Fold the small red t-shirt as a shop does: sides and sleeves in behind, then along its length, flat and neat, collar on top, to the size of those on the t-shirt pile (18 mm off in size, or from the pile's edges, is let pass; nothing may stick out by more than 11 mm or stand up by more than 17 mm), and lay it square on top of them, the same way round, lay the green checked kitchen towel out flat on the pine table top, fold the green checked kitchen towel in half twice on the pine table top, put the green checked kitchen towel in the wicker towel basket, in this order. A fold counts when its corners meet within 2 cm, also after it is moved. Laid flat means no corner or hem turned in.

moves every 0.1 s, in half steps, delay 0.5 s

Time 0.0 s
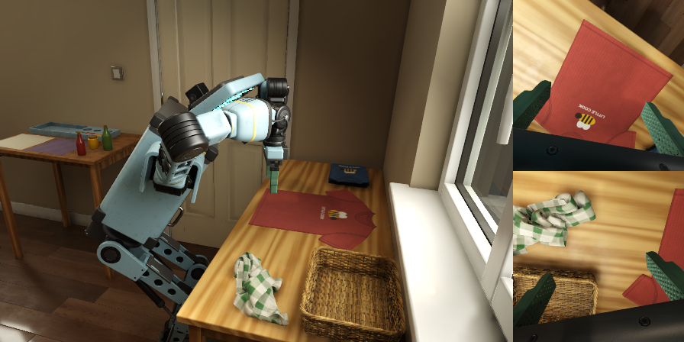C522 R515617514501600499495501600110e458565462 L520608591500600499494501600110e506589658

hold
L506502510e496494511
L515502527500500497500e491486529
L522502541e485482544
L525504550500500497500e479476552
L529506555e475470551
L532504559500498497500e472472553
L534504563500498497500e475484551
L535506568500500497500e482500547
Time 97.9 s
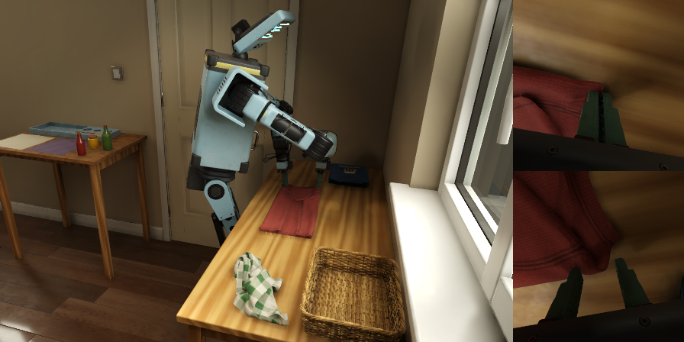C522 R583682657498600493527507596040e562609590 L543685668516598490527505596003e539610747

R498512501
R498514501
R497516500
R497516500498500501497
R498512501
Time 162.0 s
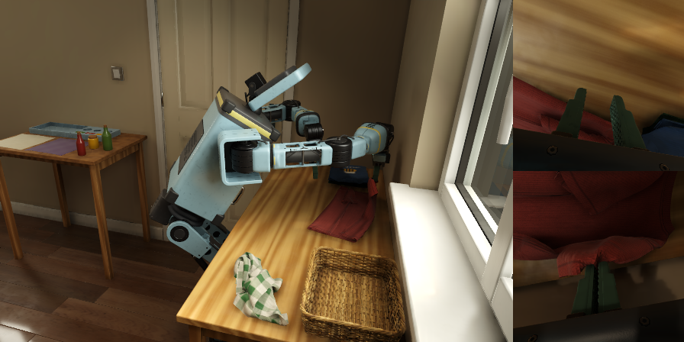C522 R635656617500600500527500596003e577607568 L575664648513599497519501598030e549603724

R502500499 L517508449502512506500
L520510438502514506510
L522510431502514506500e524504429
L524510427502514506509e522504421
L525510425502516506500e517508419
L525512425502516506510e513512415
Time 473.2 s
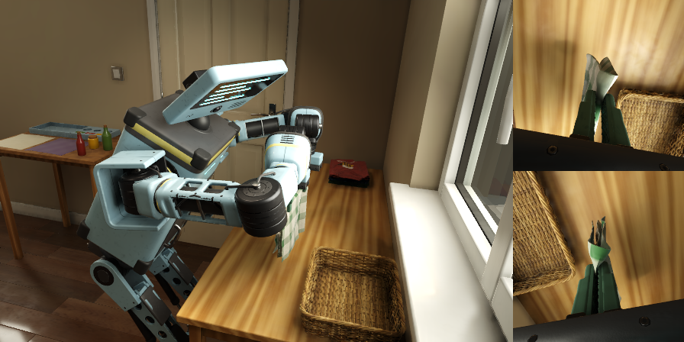C522 R526628491500600500407500536003e504589420 L541627528500600500593500464009e540589602

hold
R498500486500498500500 L498500486500498500500
R498500470500494500500 L494502471500494500500
R498502457500492500500e477492464 L492502460500492500500
R496502453500492500500e472482461 L492502454500492500500
R497500450500492500500e469490458 L491502453500492500500
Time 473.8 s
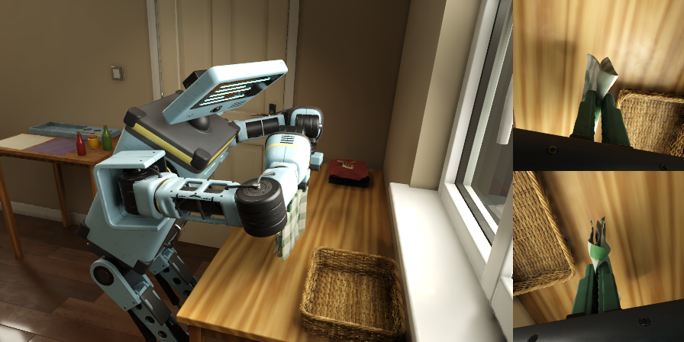C522 R526628491500600500407500536003e504589420 L541627527500600500593500464009e540589602

R497502450498492501500e470498459 L492502451500494500500
R499502450 L492502451499496498500
R499504450500496500500 L494504453499496498500
R501504452 L496504453
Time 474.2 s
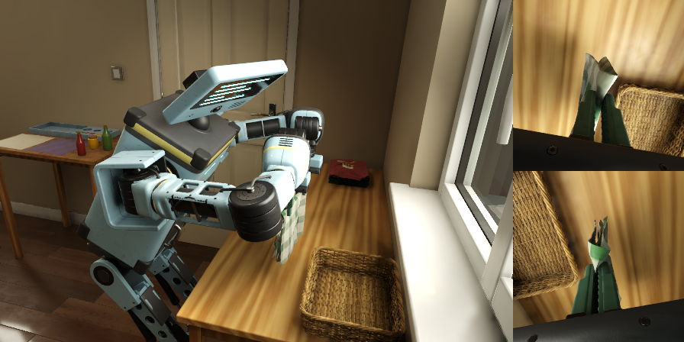C522 R526629483500600500405500531003e500587413 L539628520500600500595500469009e541588595

R502506451499500498500 L496506453
R504508449 L498510452
R505510451499500498500 L501512452499500498500
R508512454 L503514455497500497500e496498461
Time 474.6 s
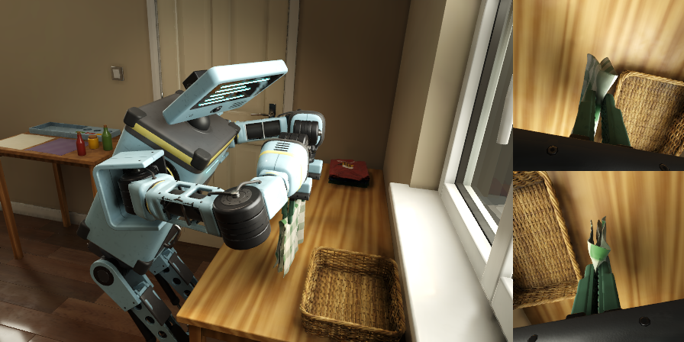C522 R525629472500600500404500527003e493588404 L538628509500600500596500473009e542587584

R509514458499500496500 L506514458
R514516467 L509514468499500496500
R519520476500500497500 L514518477
R525522486499500496500 L522522486499500496500
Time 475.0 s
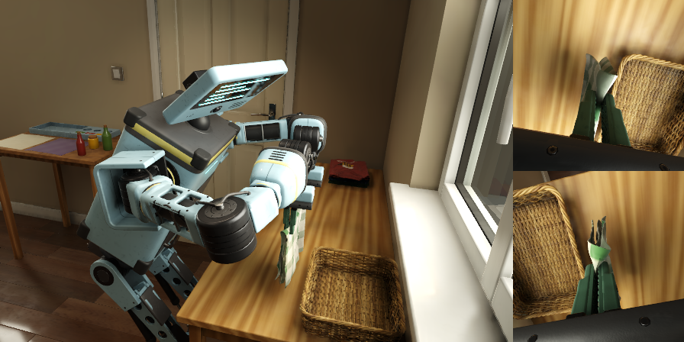C522 R526631461501600500404501527003e486591397 L538630498501600500596499473009e542588574

R529526491498500494500 L526526491499500496500
R533530493498500494500 L532532491498500494500
R535534491499500493500 L536536490498502494500
R538536491499500493500e507512505 L539536490498500494500
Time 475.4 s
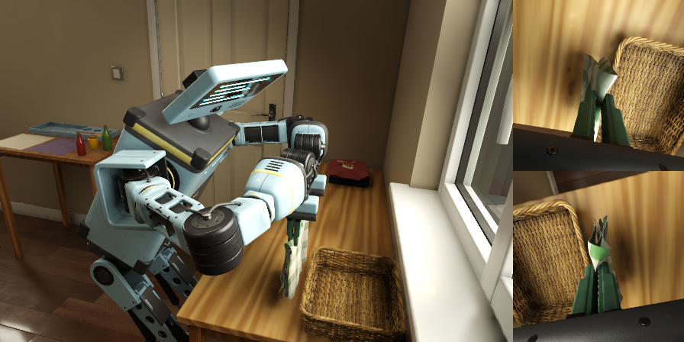C522 R529635453503600499404503527003e482593393 L540634490503600499596497474009e541589567

R539536490499500493500e507510505 L538536489498500491500
R539536490499500493500 L539536490498500491500
R539538490499500493500 L539536490498500494500
R540538492498500494500 L539540490498500494500
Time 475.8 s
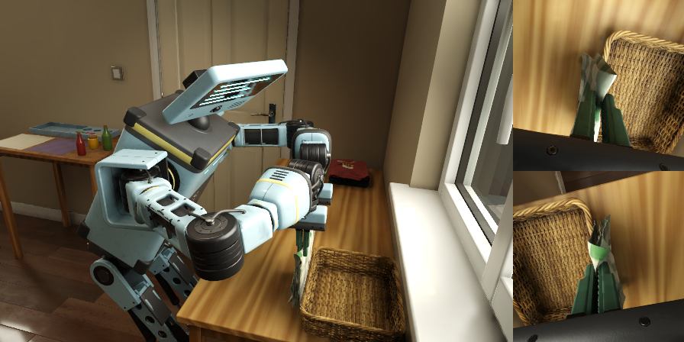C522 R535641451507600498404507527003e483597394 L547641489507600498596493473009e541592566

R539538490498500494500e511528509 L539538487498500494500e497512487
R535534491499500493500 L535532488498500494500
R529528494499500493500 L528526492498500494500
R517514496 L516516497499500496500
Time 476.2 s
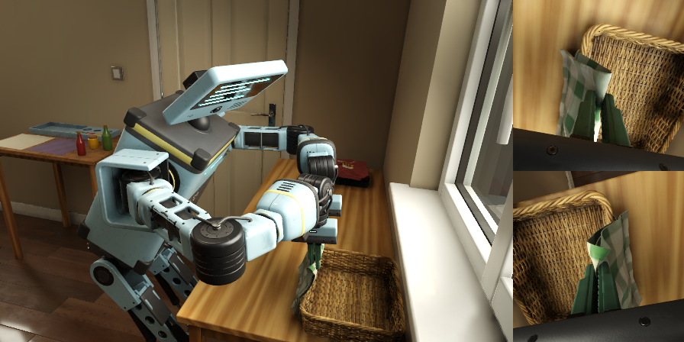C522 R544650448512599497404512527003e485600395 L555649486512599497596488473009e541597564

R504504499
L500500500
hold
hold
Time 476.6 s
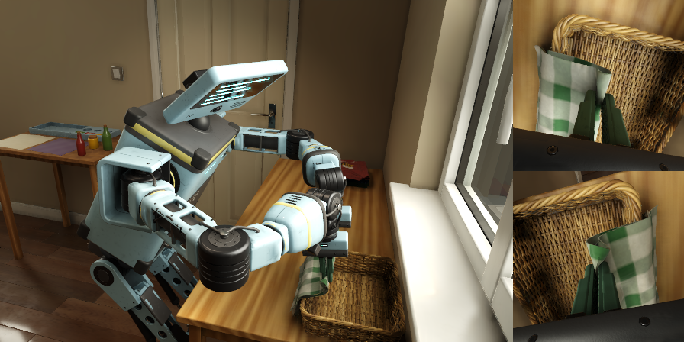C522 R552657446516599496405517526003e487605397 L563656484516599495595483474009e541600562

hold
hold
hold
hold
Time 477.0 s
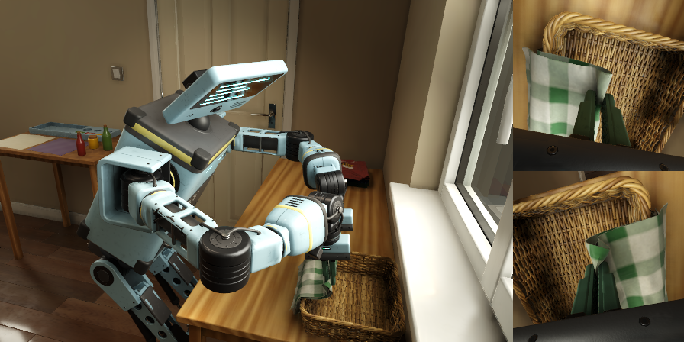C522 R552658446517598495405517526003e487605397 L564657484517598495595482474009e541600562

hold
hold
hold
hold
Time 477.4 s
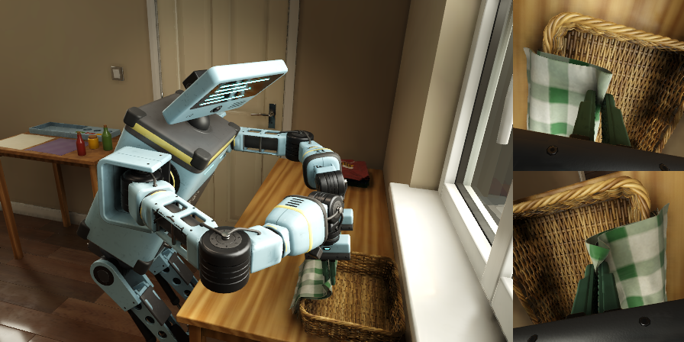C522 R552658446517599495405517526003e487605397 L564657484517598495595482474009e541600562

hold
hold
R503502500 L502502499
R511510498500500497500 L510510497500500497500
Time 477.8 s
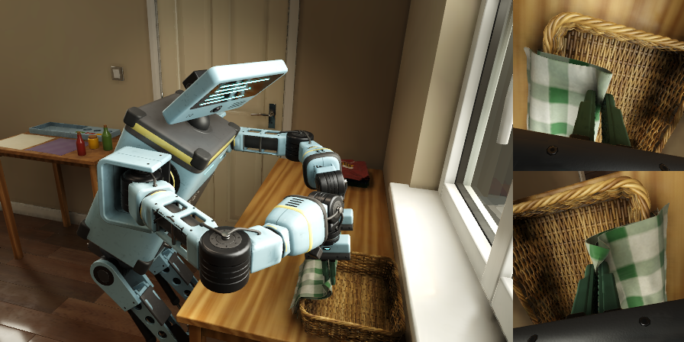C522 R552658446517599495405517526003e487605397 L564657484517598495595482474009e541600562

R522522495499500496500 L520522493499500496500
R529530491498500494500 L529530491498500494500
R533534493498500491500 L532534491498500494500
R533534493499500493500 L533534493499500493500
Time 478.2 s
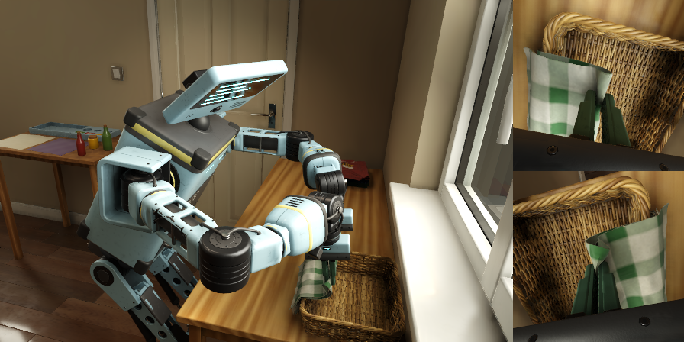C522 R552658446517599495405517526003e487605397 L564657484517598495595482474009e541600562

R532532491499500493500 L532532491499500493500
R530530492499500493500 L529530491498500494500
R527528495498500494500 L528526492498500494500
R525524495499500496500 L526524493
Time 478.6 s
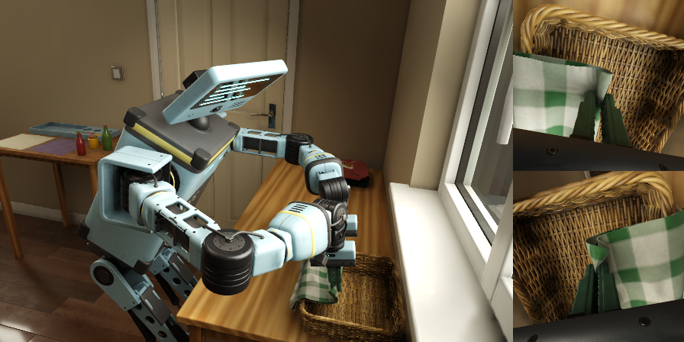C522 R559665444521598494406522526003e489608399 L570664482521598494594478474009e540604560

R523522493499500496500 L523522493499500496500
R523520493499500496500 L522520492498500494500
R523518496499500496500 L522518495
R522516495499500496500e507502508 L520516496499500496500
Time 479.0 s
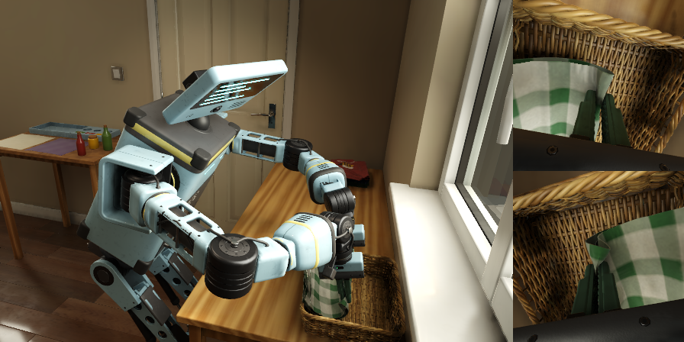C522 R565671443525597493407526526003e490612401 L576670480525597493593474474009e539608557

R520514496499500496500e507500508 L519514494499500496500
R517512496499500496500 L519514494499500496500
R517512496499500496500 L519512494
R517512496 L516510494499500498500
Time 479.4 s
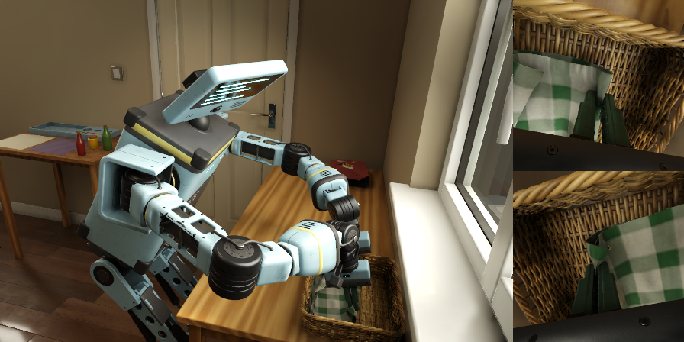C522 R570676441527596492408529526003e492614404 L581675479528596492592471474009e537611554

R517510496500500497500 L516508494497500497500
R517508496500500497500 L517508496
R516506497 L516506497500500497500
R515506495500500497500 L515506495
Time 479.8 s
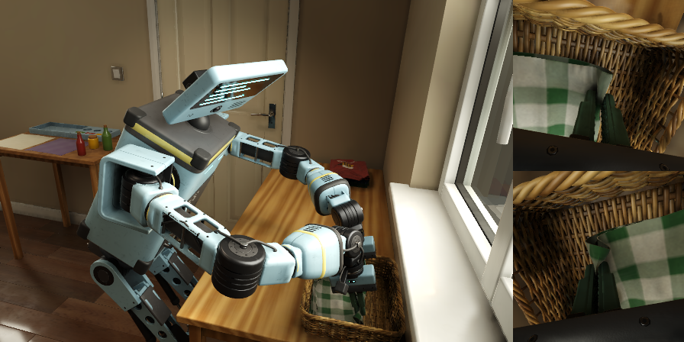C522 R575679440530595491409532525003e493615405 L586678478530595492591469475009e536613550

R515504495 L515506495
R513504497499500498500 L512504495499500498500
R511502498499500498500 L510502497
R507502499 L506502498
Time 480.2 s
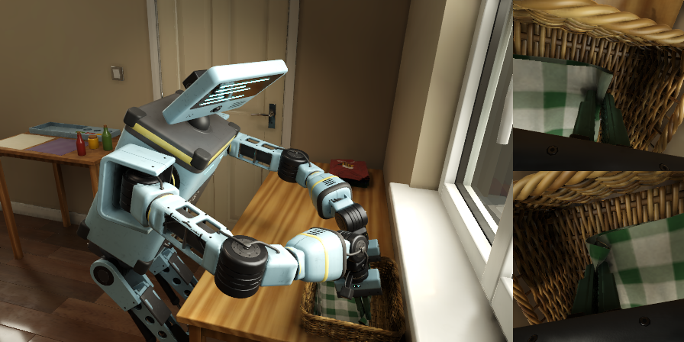C522 R578681439531595491409533525003e495616407 L589680477532594491591467475009e534614548

hold
hold
hold
R497500500
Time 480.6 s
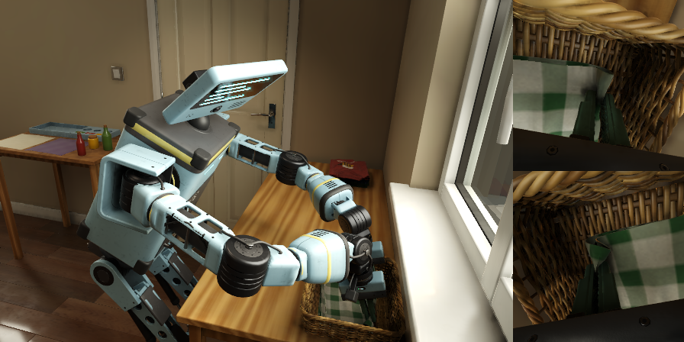C522 R581682438533594491409534525003e496617409 L592681476533594491591466475009e533615545

R496500501 L498500501
R493502501 L494500502
R491502502 L494502502
R491500502 L494502502
R493500501 L494502502
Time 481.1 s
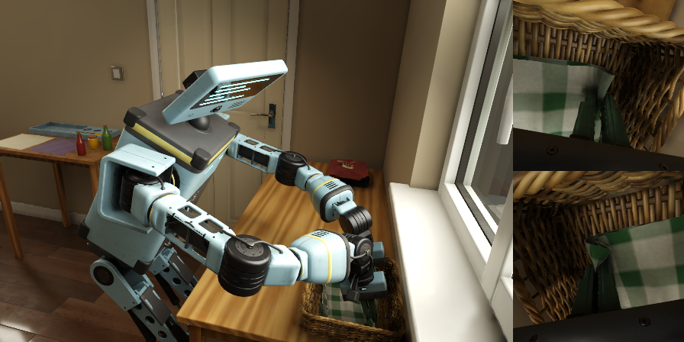C522 R581682438533594491409534525003e496617409 L592681476533594491591466475009e533615544

R494502502 L496500501
R496502501 L496500501
R497502500
hold
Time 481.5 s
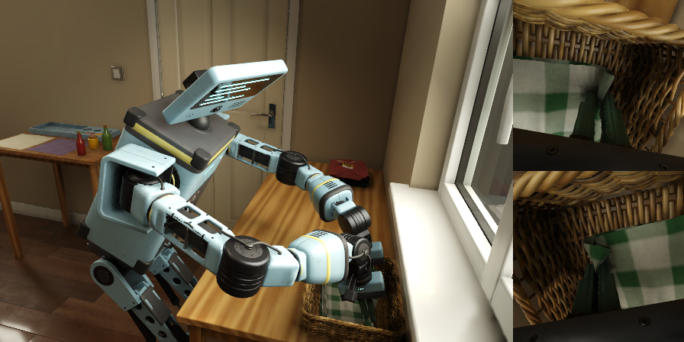C522 R579682439533594491409534525003e495617408 L591681476533594490591466475009e533615546

hold
hold
hold
hold
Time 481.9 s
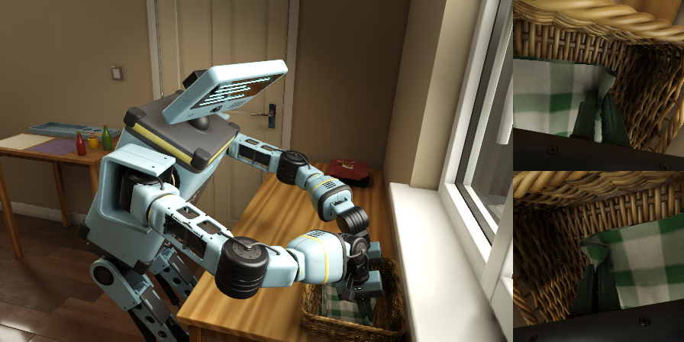C522 R578682439533594491409534525003e495617407 L590681477533594491591466475009e534615547

L500500497
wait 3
R504500499500500500510 L503500500500500500510
R506500498500500500515 L506500498500500500509
R509500498 L507500496
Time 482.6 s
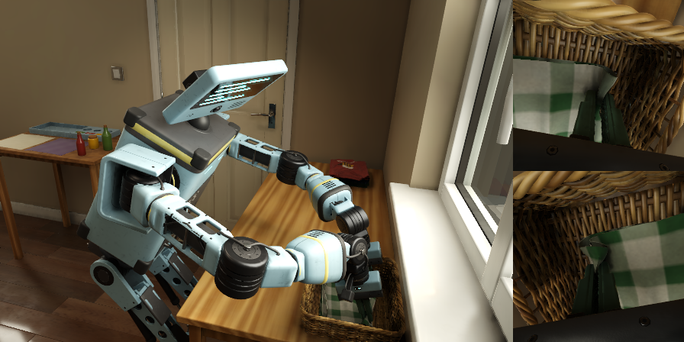C522 R578682439533594491409534525003e495617407 L590681476533594490591466475009e534615546

R510498499500500500503 L507498499500500500503
R507494499 L506494500
R504488499 L504488499
R500478500 L499480498501500502500
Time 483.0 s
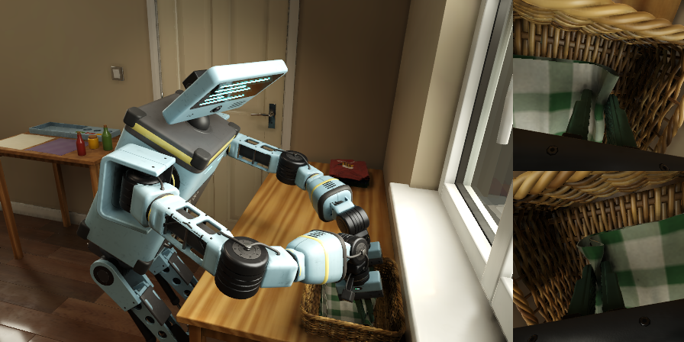C522 R579682439533594491409534525018e495617408 L591681476533594491591466475018e533615546

R496472501500500503500 L494472500e507478502
R493468501501500504500 L493468501501500504500
R491472502502500506500 L494470505501500504500
R496482501 L495482504
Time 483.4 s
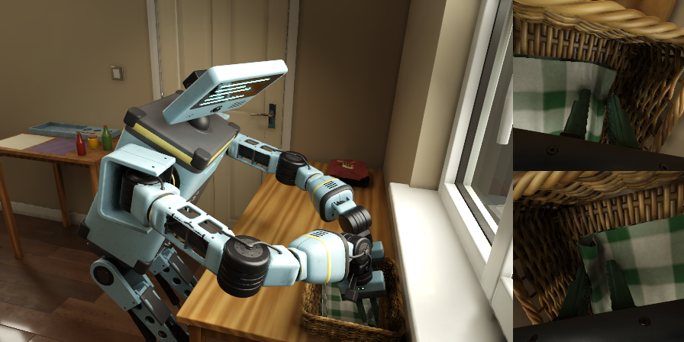C522 R580681439533594491409534525021e496617409 L592680476533594491591466475021e533615545

L498494501501500502500
R500500500
hold
R498500501 L497502500500500500503
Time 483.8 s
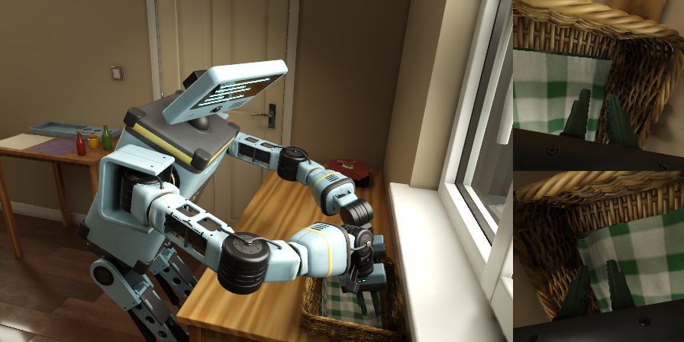C522 R579674439530595492408531525021e496614408 L590673476530595491591468475021e534610546

R485498505501500504500e499490496 L483500504501500504500
R472496508502500511503 L465496509503500510500
R461492510503500513500 L452492512503500513500
R455492512503500513500 L445492513503500513500
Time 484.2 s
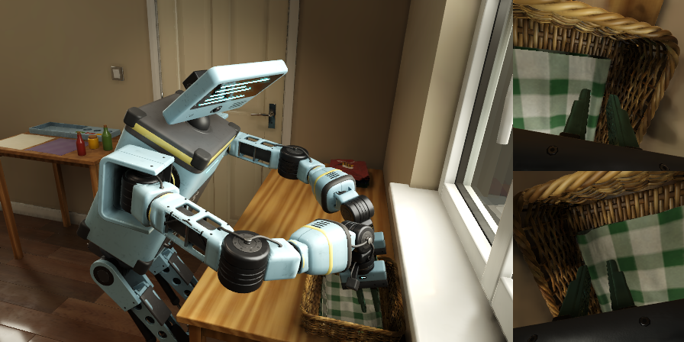C522 R579673439530595492408531526021e496613408 L590672476530595492592469475021e534610546

R452494512503500513500 L445494516505500515500
R454496514505500515500 L445498516505500515500e508492522
R455502512503500516500 L448502513505500515503
R455506512502500514503 L451506513505500515500
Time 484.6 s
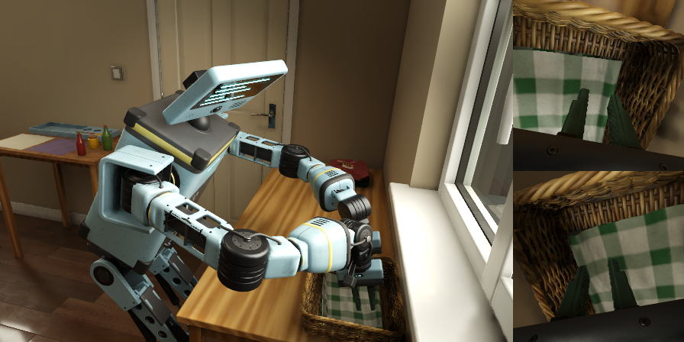C522 R572672441523597494406523526024e495612406 L582671478523597494594476474024e536609549

R451514513505500515500 L451514513503500516500
R452514512505500515503 L456514514503500516500
R458514510503500513500 L459514511503500513500
R468512509502500511500 L467512507503500510500
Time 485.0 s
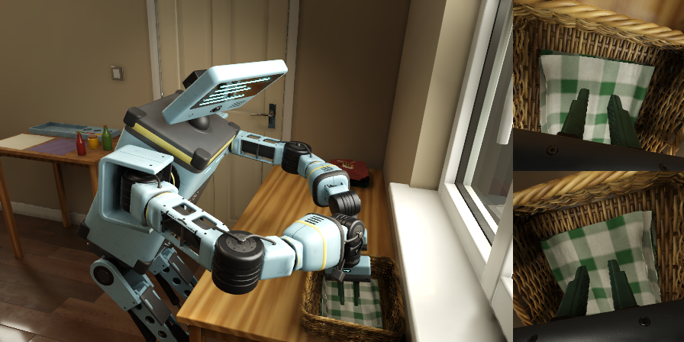C522 R563672443513599496405514527024e493611404 L572671481514599496595485473026e538608555

R481508506 L481508506504500507500
R494502502
R500500500501500502500
hold
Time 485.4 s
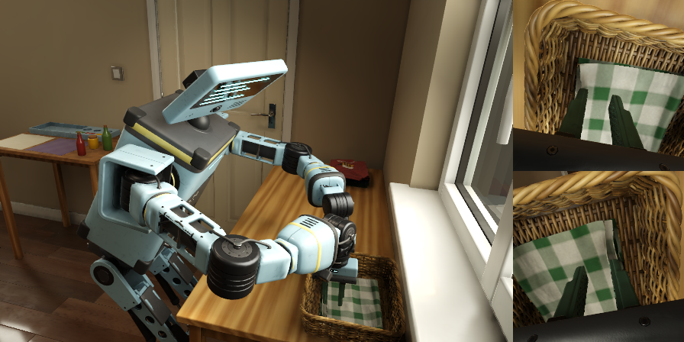C522 R552675446502600499404502527028e490613402 L561674484502600499596497473027e539611558

hold
R499506496 L508506501500500500491
R499512490 L517512501500500500482
R498516486 L521516500
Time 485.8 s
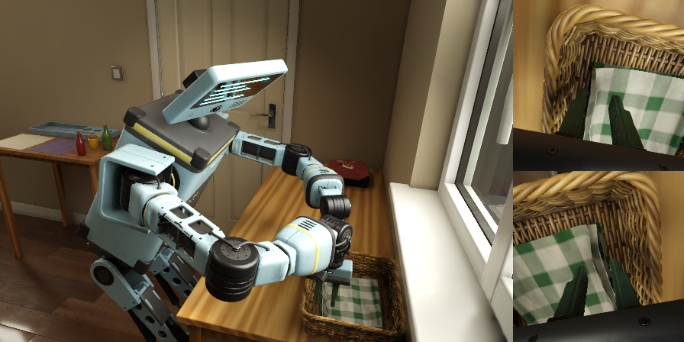C522 R551675447500600500404500527028e490614402 L559675484500600500596500473027e539612558

R498516486 L520518501500500500492
R499518490 L515518503
R500518494e497500497 L510518502
R500518497 L500516503
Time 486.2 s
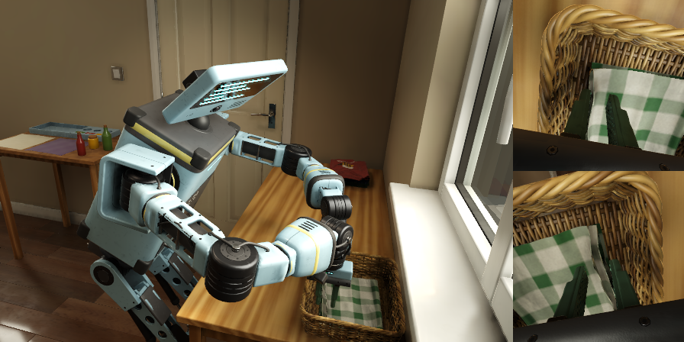C522 R551677446500600500404500527028e490614401 L561676485500600500596500473008e538612557

R500514497 L493510504
R499510498 L488506505
R500506500500500500492 L485506505e503496510
L485506505
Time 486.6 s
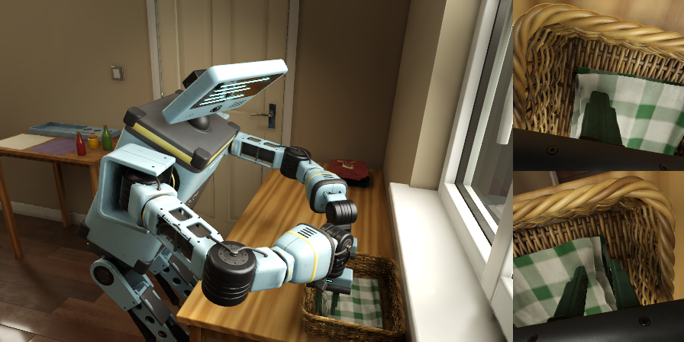C522 R550681444500600500404500527028e489615401 L564681485500600501596500473000e537615556

R498500501500500500491 L487504506
L488506505
R500500500500500500493 L491504502
R502500499500500500493 L494504500
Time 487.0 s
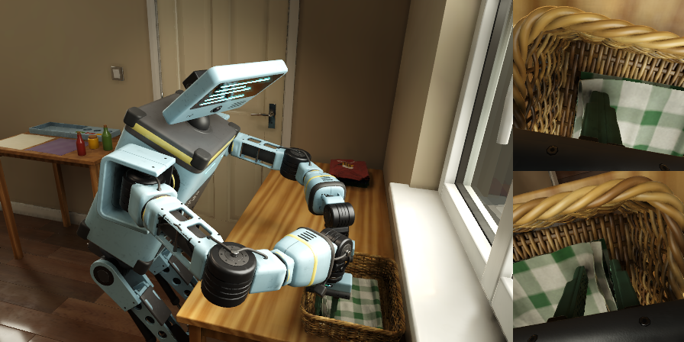C522 R550683443500600500404500527023e489616401 L562682486500600500596500473000e538615557

R500500500500500500495 L500504500
L500504500
R500500500 L500506500
hold
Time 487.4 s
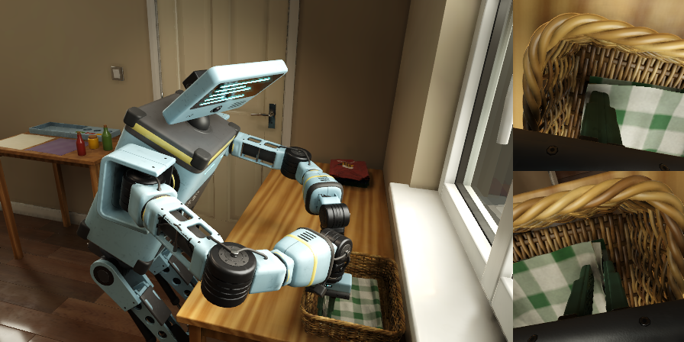C522 R550683443500600500404500527004e489616401 L559683487500600500596500473000e538615559

hold
hold
R498500501
R496500501
R496500501
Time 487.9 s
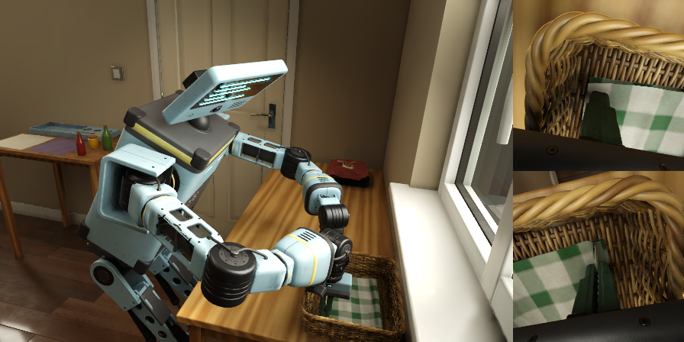C522 R550683443500600500404500527003e489616401 L559683487500600500596500473000e538616559

R496500501
R496500501
R496502501
hold
R500500500
hold
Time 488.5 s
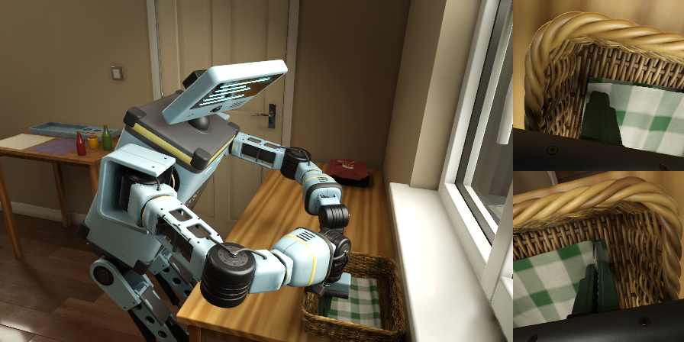C522 R549683444500600500404500527003e488616400 L559683487500600500596500473000e538616559

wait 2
R500500500500500500510
R500500500500500500505
R500500500500500500503
hold
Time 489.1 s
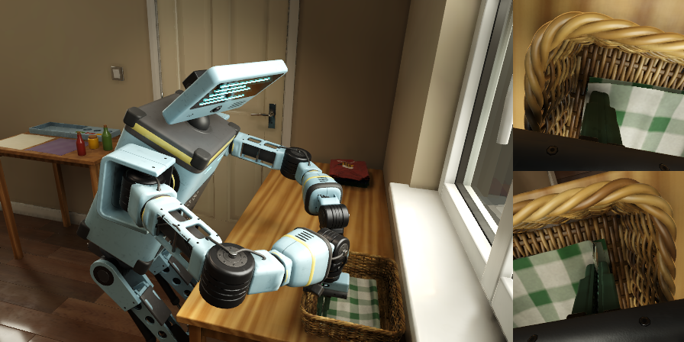C522 R549683444500600500404500527003e488616400 L559683487500600500596500473000e538616559

R500496500
R502490499
R506486498
R510486497
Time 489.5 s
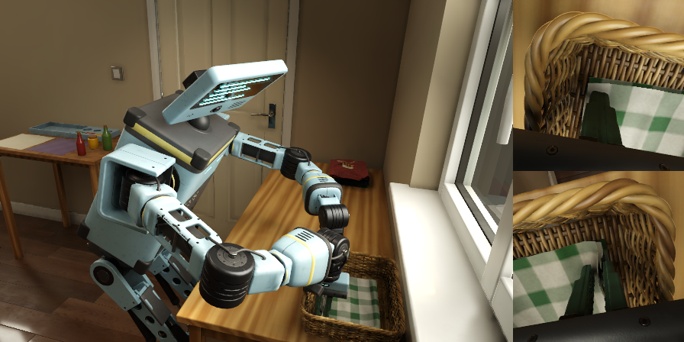C522 R548683444500600500404500527005e488616400 L559683487500600500596500473000e538616559

R512490495500500500496
R512498495
R513504497500500500493
R513506497
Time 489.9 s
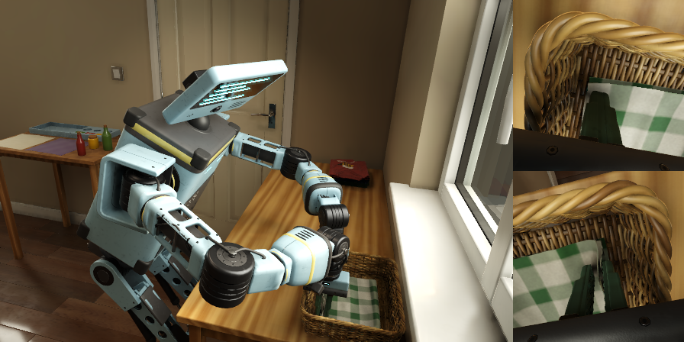C522 R549681444500600500404500527012e488615400 L559683487500600500596500473000e538616559

R506506498
R499508498
R490508501
R487508503
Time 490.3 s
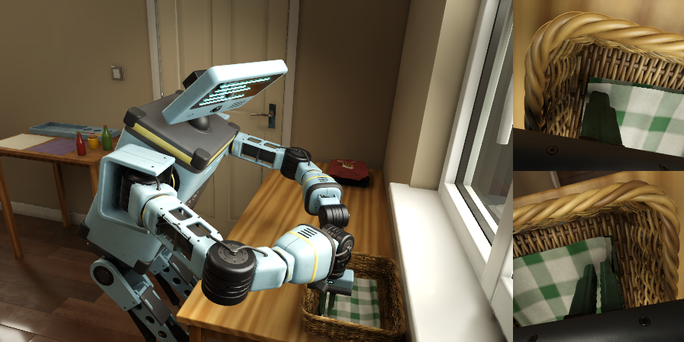C522 R552680443500600500404500527000e489615401 L559683487500600500596500473000e538616559

R487508503
R487506503
R487506503
R490506503
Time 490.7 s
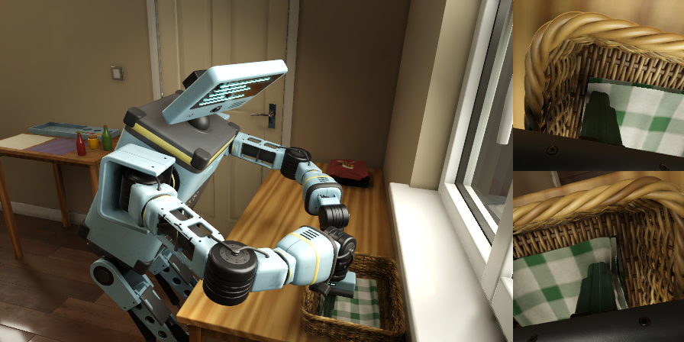C522 R551682443500600500404500527000e489616401 L559683487500600500596500473000e538616559

R494506502
R497504500
R500504500
R502504499
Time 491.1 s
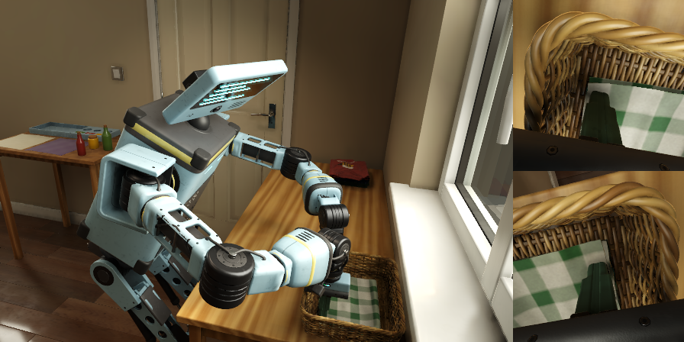C522 R548683444500600500404500527000e487617400 L559683487500600500596500473000e538616559

R500504500
R500504500
hold
hold
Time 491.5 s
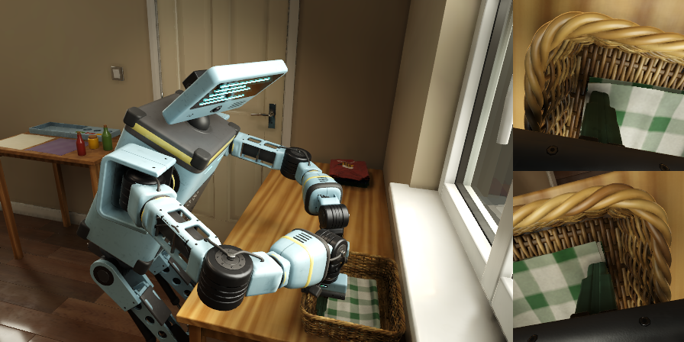C522 R547684444500600500404500527000e487617399 L559683487500600500596500473000e538616559

R500498500 L500498500
R500490500500500500510 L500492500500500500510
R502482499500500500508 L500484497500500500508
R503476500500500500513 L502476496500500500513
R504474505 L502472496
R505472506500500500508 L502472496500500500508
R504472505e506480500 L502474496
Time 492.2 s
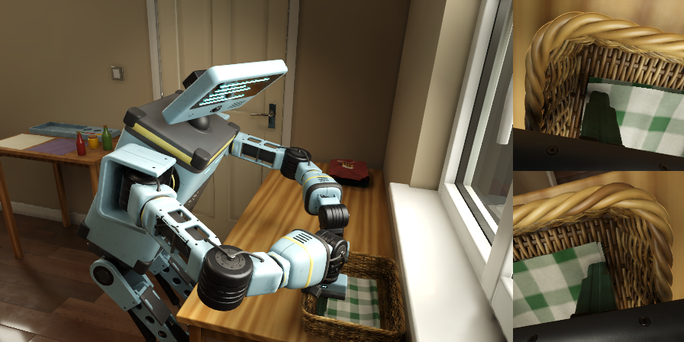C522 R547684444500600500404500527000e487617399 L559683487500600500596500473000e538615559

R503478503 L502478496
R501488502 L500486497
hold
hold
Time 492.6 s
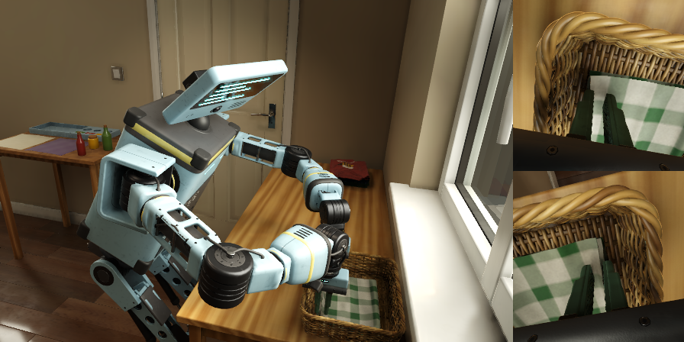C522 R548678444500600500404500527019e488615399 L560678486500600500596500473019e539613559

hold
hold
hold
L501502502
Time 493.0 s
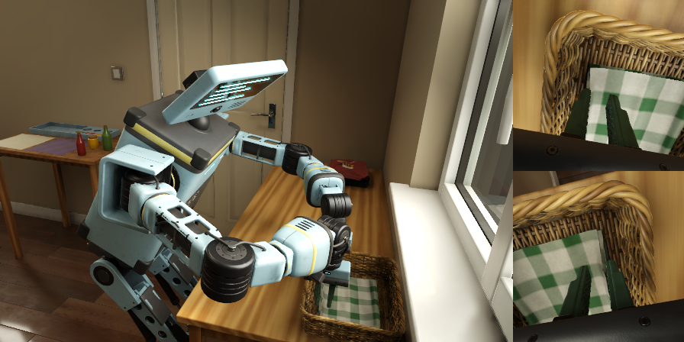C522 R549674445500600500404500527020e488612399 L560674485500600500596500473020e539611558

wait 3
R499480498500498500510 L500480503500500500510
R497460500500498500520 L498460507500500500520
R496450501500500500500 L497450508e506470516
R490452501500500500510 L492452509500500500510e506470516
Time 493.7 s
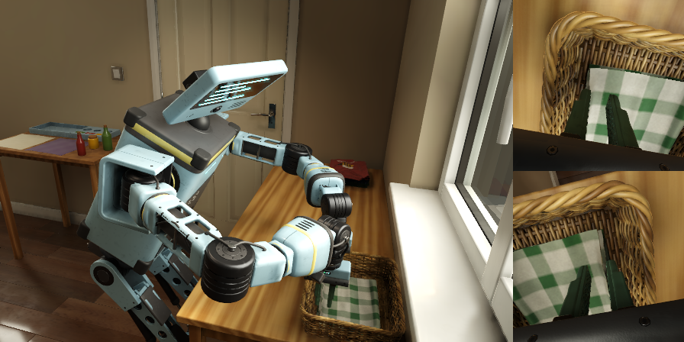C522 R549674445500600500404500527020e488612399 L560674485500600500596500473020e539611558

R483458502 L486458515e507474520
R471466504500500500510 L476466521500500500510
R463474506 L466474524
R456480507498502501510 L457480527500500500510
